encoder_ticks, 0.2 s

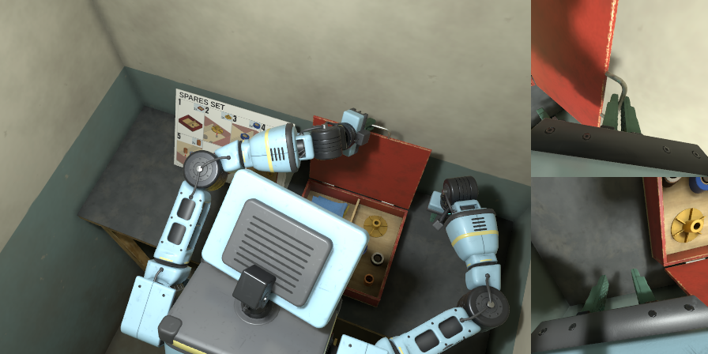R joints 110 49 -84 76 -92 92 -151, 582 -371 145, 0 1 -100, 4 100 1, 40. L joints 137 3 -92 70 70 -57 -24, 665 -100 418, 76 -35 -54, 57 -2 82, 7. Torso joints 435. Base. Camera -122 -199 1591, 41 23 -88, 36 -93 -8
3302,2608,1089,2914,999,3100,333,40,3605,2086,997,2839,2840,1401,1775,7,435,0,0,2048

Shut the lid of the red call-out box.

3302,2607,1089,2913,999,3100,332,40,3631,2120,1018,2946,2877,1336,1840,0,435,0,0,2048
